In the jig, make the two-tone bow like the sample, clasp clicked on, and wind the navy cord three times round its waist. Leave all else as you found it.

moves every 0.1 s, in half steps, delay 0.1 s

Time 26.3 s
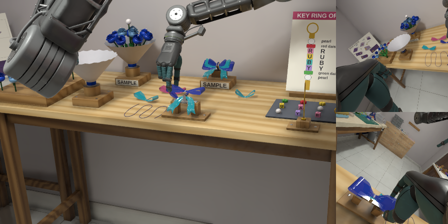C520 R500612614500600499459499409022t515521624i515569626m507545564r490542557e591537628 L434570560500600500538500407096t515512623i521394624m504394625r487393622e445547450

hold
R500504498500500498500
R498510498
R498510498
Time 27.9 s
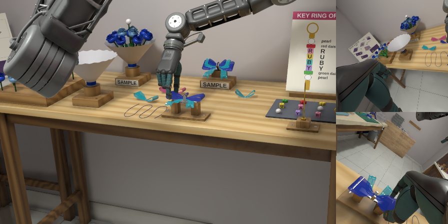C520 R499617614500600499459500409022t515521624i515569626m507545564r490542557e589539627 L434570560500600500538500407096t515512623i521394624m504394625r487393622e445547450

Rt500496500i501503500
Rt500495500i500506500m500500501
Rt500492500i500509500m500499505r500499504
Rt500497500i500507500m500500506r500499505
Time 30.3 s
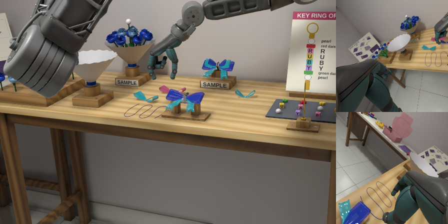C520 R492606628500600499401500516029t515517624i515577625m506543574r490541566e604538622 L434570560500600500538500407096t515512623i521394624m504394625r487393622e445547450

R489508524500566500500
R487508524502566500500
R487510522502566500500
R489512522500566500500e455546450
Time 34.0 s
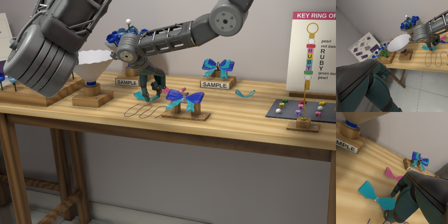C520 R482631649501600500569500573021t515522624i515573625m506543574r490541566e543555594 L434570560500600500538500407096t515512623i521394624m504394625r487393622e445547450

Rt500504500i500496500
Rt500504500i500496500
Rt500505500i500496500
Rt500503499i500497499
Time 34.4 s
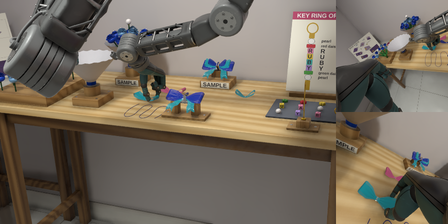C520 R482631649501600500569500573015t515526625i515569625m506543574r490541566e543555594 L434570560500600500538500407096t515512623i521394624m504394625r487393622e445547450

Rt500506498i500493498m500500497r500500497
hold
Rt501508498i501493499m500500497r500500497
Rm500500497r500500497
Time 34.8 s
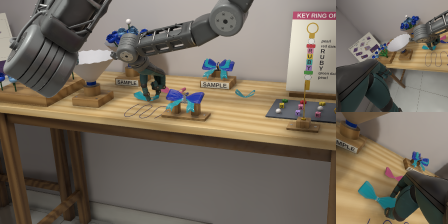C520 R482631649501600500569500573014t515527624i515568625m506543572r490541563e543555594 L434570560500600500538500407096t515512623i521394624m504394625r487393622e445547450

Rt500507499m500500497
Rm500500497r500500497
Rm500500497r500501497
hold
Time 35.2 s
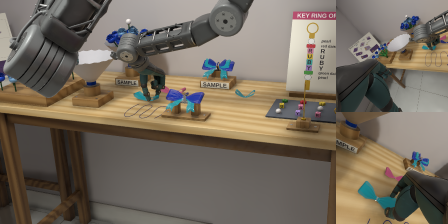C520 R482631649501600500569500573014t515528624i516569625m506543568r490541560e543555594 L434570560500600500538500407096t515512623i521394624m504394625r487393622e445547450

R500492500m500501497r500501498
R500482500
R502470500
R502462500
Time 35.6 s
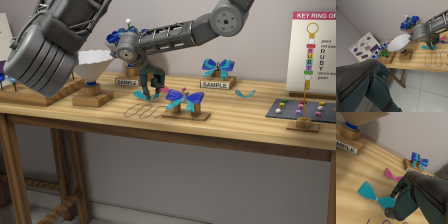C520 R481629649500600500569500573014t515528624i516569625m506544565r490542558e544555594 L434570560500600500538500407096t515512623i521394624m504394625r487393622e445547450

R500454500
R498452500
R500468500
hold
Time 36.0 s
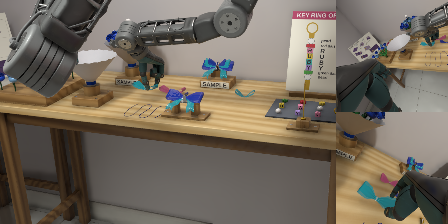C520 R482619649500600500569500573014t515528624i516569625m506544564r490542557e547556594 L434570560500600500538500407096t515512623i521394624m504394625r487393622e445547450

hold
hold
R501492494502474500500
R507482487502448500500e572522508
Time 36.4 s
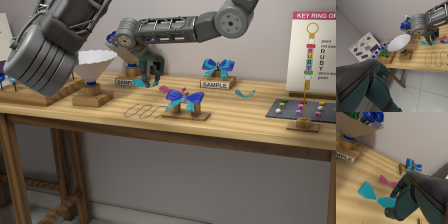C520 R482618649500600500567500574014t515528624i516569625m506544564r490542557e547556594 L434570560500600500538500407096t515512623i521394624m504394625r487393622e445547450

R514480480500438500500e587520513
R512480482498438500500e584514517
R507480483500436500500e580506520
R507480483500436500500
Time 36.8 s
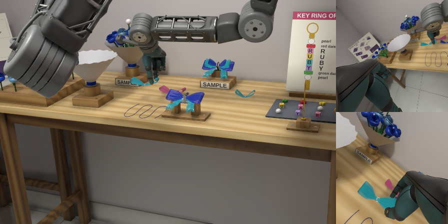C520 R484614645500600500528500596014t515528624i516569625m506544564r490542557e563560597 L434570560500600500538500407096t515512623i521394624m504394625r487393622e445547450

R509480484500438500500
R509480484500438500500
R509480484500438500500t501507498
R509480484500438500500
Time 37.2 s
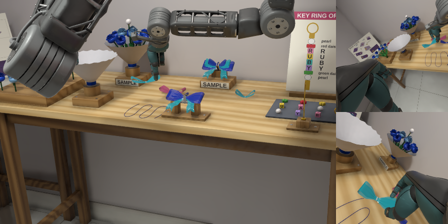C520 R486609642500600501481499598014t515528624i516569625m506544564r490542557e579559602 L434570560500600500538500407096t515512623i521394624m504394625r487393622e445547450

R509480484498436500500e565466544
R509482484498436500500e560458549
R511486484500438500500e554456546
R512490482500438502500
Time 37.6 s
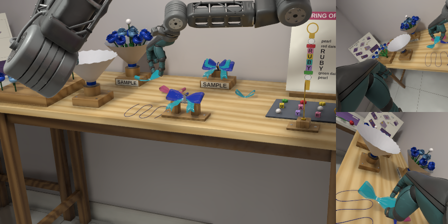C520 R488605638501600501438500579014t515528624i516569625m506544564r490542557e593552610 L434570560500600500538500407096t515512623i521394624m504394625r487393622e445547450

R512492480498438500500
R512492480498438500500
R511496478500436500500
R513500476500436500500
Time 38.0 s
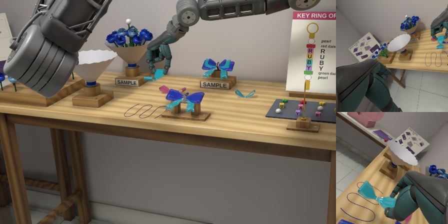C520 R490604634500600501410500543014t515528624i516569625m506544564r490542557e602542619 L434570560500600500538500407096t515512623i521394624m504394625r487393622e445547450

R515500478498438500500
R514500480498438500500
R513500478498436500500
R513502476498436500500
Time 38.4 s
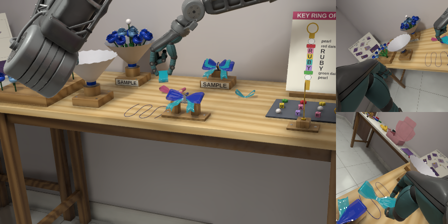C520 R493604629500600501400500497014t515528624i516569625m506544564r490542557e604532627 L434570560500600500538500407096t515512623i521394624m504394625r487393622e445547450

R513502476500436500500
R513502476500436500500
R513502476498436500500
R513500476498436500500
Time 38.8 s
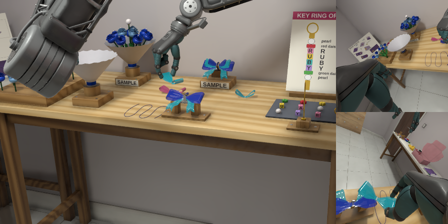C520 R496604624500600500412500452014t515528624i516569625m506544564r490542557e601528631 L434570560500600500538500407096t515512623i521394624m504394625r487393622e445547450

R513502474500436500500
R513502474500438500500
R513508476500446500500
R513514478500458500500
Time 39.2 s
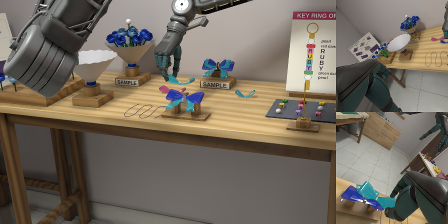C520 R499604618500600500443500418014t515528624i516569625m506544564r490542557e596529632 L434570560500600500538500407096t515512623i521394624m504394625r487393622e445547450

R515524478500478498500
R513528478500492498500
R507520487
R503508496
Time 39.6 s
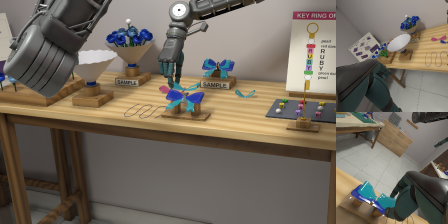C520 R502609613500600500456500410014t515528624i516569625m506544564r490542557e593532631 L434570560500600500538500407096t515512623i521394624m504394625r487393622e445547450

hold
hold
R500504498500500502500
R500508498
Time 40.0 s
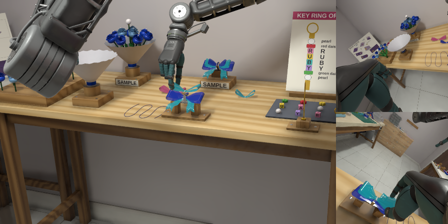C520 R502610613500600500456500410014t515528624i516569625m506544564r490542557e593532631 L434570560500600500538500407096t515512623i521394624m504394625r487393622e445547450

R500510498500500502500
R500508500
R500510500
R500514500
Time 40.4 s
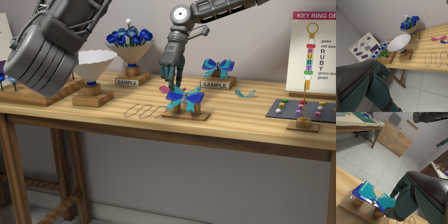C520 R502612613499600500456499410014t515528624i516569625m506544564r490542557e593533631 L434570560500600500538500407096t515512623i521394624m504394625r487393622e445547450

R500514500t501506499
R500512500
R500508500
hold
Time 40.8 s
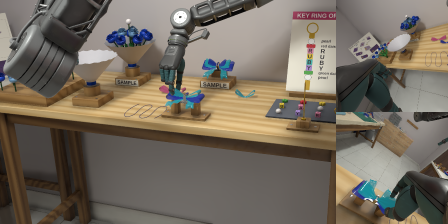C520 R502614613499600500456499410014t515527624i516568625m506544564r490542557e593534630 L434570560500600500538500407096t515512623i521394624m504394625r487393622e445547450

hold
hold
Rt501503499i500496499
Rt499500500i500499500
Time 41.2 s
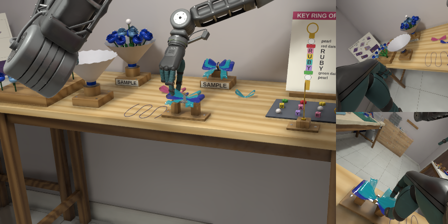C520 R502615613499600500456499410014t516527624i516568625m506544564r490542557e592534630 L434570560500600500538500407096t515512623i521394624m504394625r487393622e445547450

Rt500498500i500502500
Rt500496500i500505500
Rt500492500i500507500m500499502r500499502
Ri500505500m500499505r500499505
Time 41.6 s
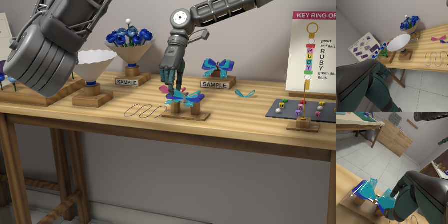C520 R502614613499600500456499410019t515524624i515572625m506544564r490542557e592534630 L434570560500600500538500407096t515512623i521394624m504394625r487393622e445547450

Rt500496500i500502500m500499507r500499506
Rt500499500m500500506r500499506
Rm500500505
hold
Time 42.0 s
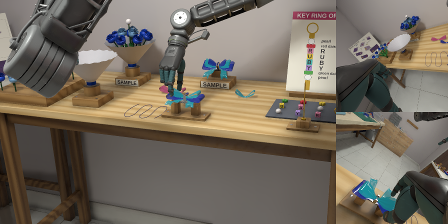C520 R502614613499600500456499410026t515519624i515575625m506543572r490540564e592534630 L434570560500600500538500407096t515512623i521394624m504394625r487393622e445547450

Rr500500501
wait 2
R501470504500510500500t500503500i500497500
R502446511500522500500t500508499i500493499m500500498r500500498
R506456520500540500500t500503500i500497500m500501500r500500501
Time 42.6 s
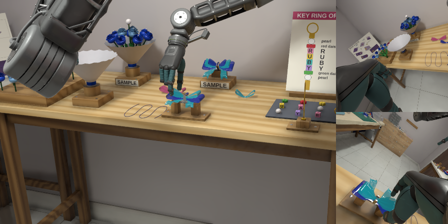C520 R502612613499600500453499412025t515519624i515575625m506543574r490540566e594533630 L433570560500600500538500407096t515512623i521394624m504394625r487393622e445547450

R505482524498556500500t500499500i500501500m500500501r500500501
R507496526498562500500
R506498530500564502500m500500501
R506500532500564502500
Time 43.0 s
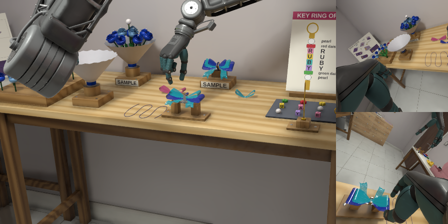C520 R503606618500600500425499434022t515522624i515573625m506543574r490540566e603528631 L434570560500600500538500407096t515512623i521394624m504394625r487393622e445547450

R506500530500564500500
R507500528500564500500
R507500528500564500500
R507502528500564500500
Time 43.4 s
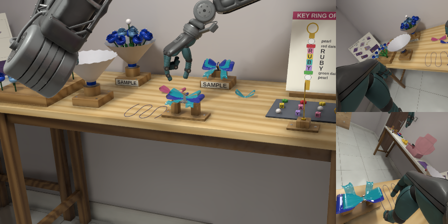C520 R504606624499600500404500471023t515521624i515574625m506543574r490540566e611524629 L434570560500600500538500407096t515512623i521394624m504394625r487393622e445547450

R505504527500564500500
R505506527500566500500
R505508527500566500500
R505508527500564500500
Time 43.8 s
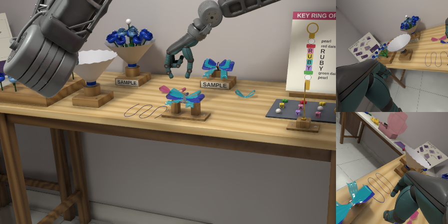C520 R506607631500600500403500523023t515521624i515574625m506543574r490540566e615529624 L434570560500600500538500407096t515512623i521394624m504394625r487393622e445547450

R507510528502564500500e497550456
R507514526502566500500e489552455
R505516526500566500500
R503518525500564500500
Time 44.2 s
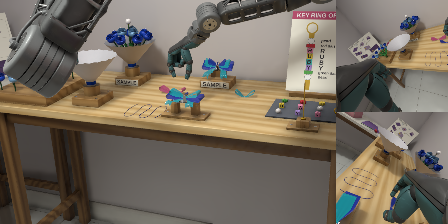C520 R507609637500600501424499565023t515521624i515574625m506543574r490540566e615539614 L434570560500600500538500407096t515512623i521394624m504394625r487393622e445547450

R503518525500564500500
R505518524500564500500
R505518524500564498500
R505516524500564498500e444542464
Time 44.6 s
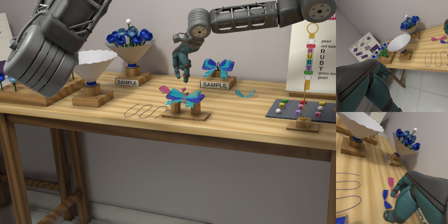C520 R508613642499600500463500593023t515521624i515574625m506543574r490540566e608551604 L434570560500600500538500407096t515512623i521394624m504394625r487393622e445547450

R504516523500564500500e441536470
R505516526500564500500e436532473
R505518526500564500500e433526476
R503518525500562500500
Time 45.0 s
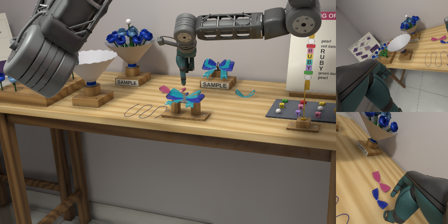C520 R510617647500600500510500599023t515521624i515574625m506543574r490540566e595559597 L434570560500600500538500407096t515512623i521394624m504394625r487393622e445547450

R504516523500558498500
R504510513500538498500
hold
hold
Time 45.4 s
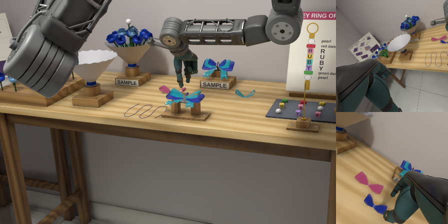C520 R510620651500600500548500588023t515521624i515574625m506543574r490540566e582562593 L433570560500600500538500407096t515512623i521394624m504394625r487393622e445547450

hold
R498520500
R500538500
R500540498
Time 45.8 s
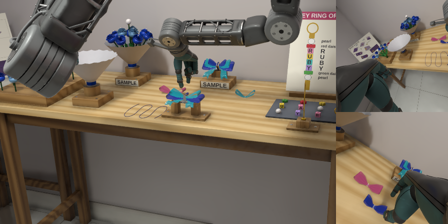C520 R510621652500600500548500588023t515521624i515574625m506543574r490540566e582562593 L434570560500600500538500407096t515512623i521394624m504394625r487393622e445547450

R500530498
R500524500
R500520500
R500512500
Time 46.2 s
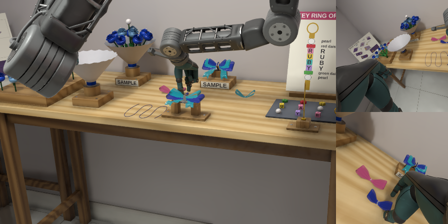C520 R511628651500600500548500588023t515521624i515574625m506543574r490540566e581563592 L434570560500600500538500407096t515512623i521394624m504394625r487393622e445547450

hold
hold
Rt500505500i500496500
hold
Rt500505500i500496500
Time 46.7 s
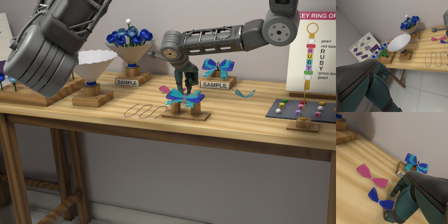C520 R511630651500600500548500588022t515521624i515573625m506543574r490540566e580563592 L434570560500600500538500407096t515512623i521394624m504394625r487393622e445547450

Rt500504500i500495500
Rt500504500
Rt500504500i500495500
Rt500504500i500495500
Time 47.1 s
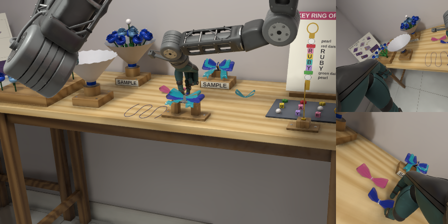C520 R511630651500600500548500588013t515527624i516567625m506543574r490540566e580563592 L434570560500600500538500407096t515512623i521394624m504394625r487393622e445547450

Rt500504500i500495500
Rt500504500i500495500
Rt500502499i500497499m500500499r500500499
Rt500505498i500494498m500500497r500500497
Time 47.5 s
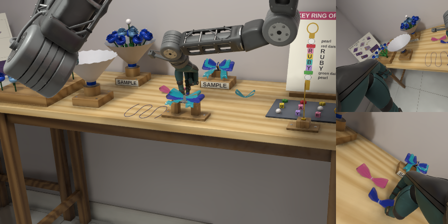C520 R511630651500600500548500588008t515530625i516564626m506543574r490540566e580563592 L434570560500600500538500407096t515512623i521394624m504394625r487393622e445547450

hold
Rt500508498i501493498m500500497r500500497
Rm500500497r500500497
Rm500500497
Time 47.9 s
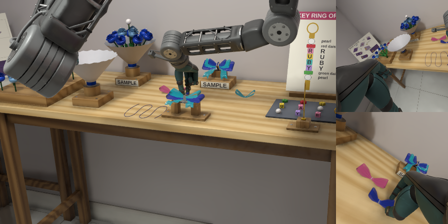C520 R511630651500600500548500588008t515530624i515562625m506544572r490540563e580563592 L434570560500600500538500407096t515512623i521394624m504394625r487393622e445547450

Rm500500497r500501497
R500492500
R500482500t501507499m500500498
R500470500
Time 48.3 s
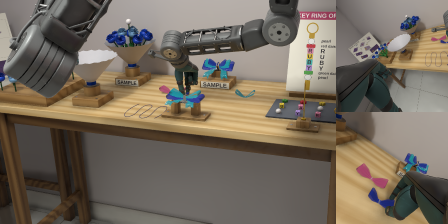C520 R511629651500600500548500588008t515531624i515562625m506544568r490541560e580563592 L434570560500600500538500407096t515512623i521394624m504394625r487393622e445547450

R500462500
R500454500e510496510
R500452500
R500468500
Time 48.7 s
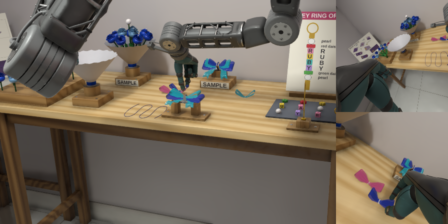C520 R511622651500600500548500588008t515531625i515562625m506544567r490541559e582563593 L434570560500600500538500407096t515512623i521394624m504394625r487393622e445547450

R500488500
hold
hold
R497490493500476500500
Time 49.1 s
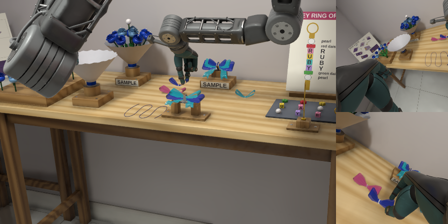C520 R511617651500600500548500588008t515531625i515562625m506544567r490541559e583562594 L434570560500600500538500407096t515512623i521394624m504394625r487393622e445547450

R495480485500448500500
R500478482500436500500
R498478481500436500500e572472529
R496476481500438500500e567466534
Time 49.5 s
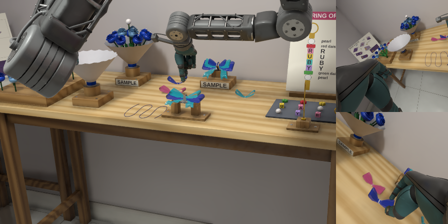C520 R510614649500600500520500598008t515531625i515562625m506544567r490541559e592560596 L434570560500600500538500407096t515512623i521394624m504394625r487393622e445547450

R498476481500438500500e562462535
R498476481500438500500e560458537
R498478481500436500500
R496478481500436500500
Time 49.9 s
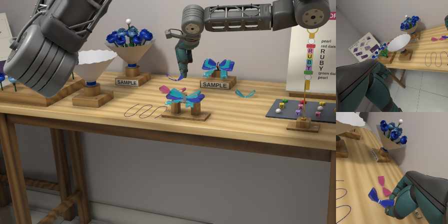C520 R510609645501600501474499597008t515531625i515562625m506544567r490541559e606552603 L434570560500600500538500407096t515512623i521394624m504394625r487393622e445547450

R496478481500438500500
R496480481500438500500
R496484479500438500500
R496488477500438500500
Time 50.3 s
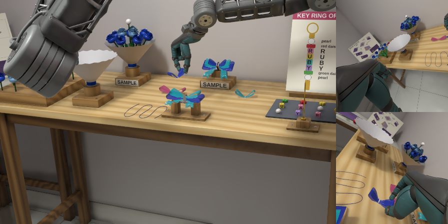C520 R509605641501600502433499574008t515531625i515562625m506544567r490541559e615541612 L434570560500600500538500407096t515512623i521394624m504394625r487393622e445547450

R496490477498438500500
R497492475498438500500
R495496474500438502500
R495500473500436502500
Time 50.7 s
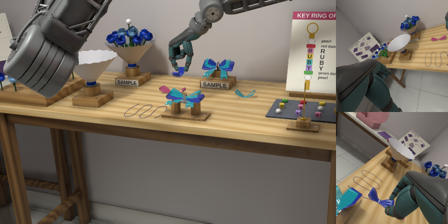C520 R508602635500600502407500536008t515531625i515562625m506544567r490541559e618529622 L434570560500600500538500407096t515512623i521394624m504394625r487393622e445547450

R495502473500436500500
R495500473500438500500
R496500471500438500500
R496502471500436500500
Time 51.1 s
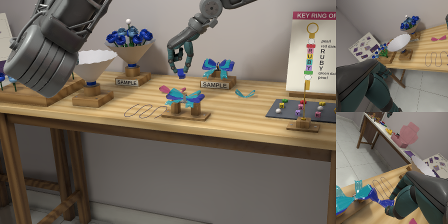C520 R507602629499600502400499490008t515531625i515562625m506544567r490541559e615522628 L434570560500600500538500407096t515512623i521394624m504394625r487393622e445547450

R494502470500436500500
R494502470500436500500
R494500470500436500500
R496500471500436500500
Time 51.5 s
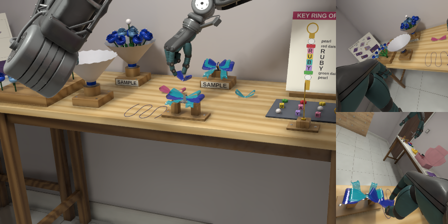C520 R506603623498600501416499446008t515531625i515562625m506544567r490541559e609523631 L434570560500600500538500407096t515512623i521394624m504394625r487393622e445547450

R496502471500438500500
R495508473500446498500
R495514473500458498500
R495524473500476500500
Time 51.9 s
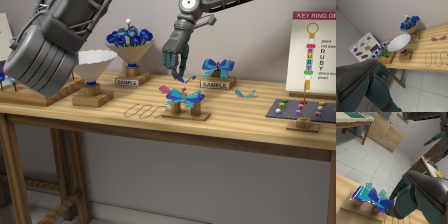C520 R505603617498600500447499415008t515531625i515562625m506544567r490541559e600529632 L434570560500600500538500407096t515512623i521394624m504394625r487393622e445547450

R496530477
R499522485
hold
hold
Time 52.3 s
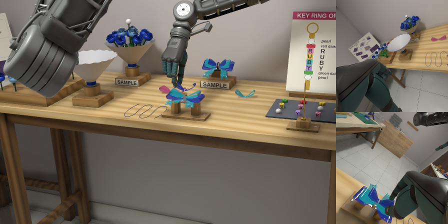C520 R504608612498600500457499410008t515531625i515562625m506544567r490541559e596532630 L434570560500600500538500407096t515512623i521394624m504394625r487393622e445547450

R500500500
Rt500507498i501494499m500500499r500501499
R500504500498502500500
R502510500
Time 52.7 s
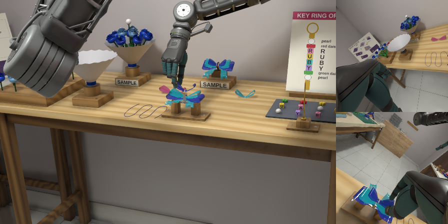C520 R504608612498600500456499410008t515531625i516563626m506544566r490542559e596532630 L434570560500600500538500407096t515512623i521394624m504394625r487393622e445547450

R502512500
R500512500
R498514500
R500514500
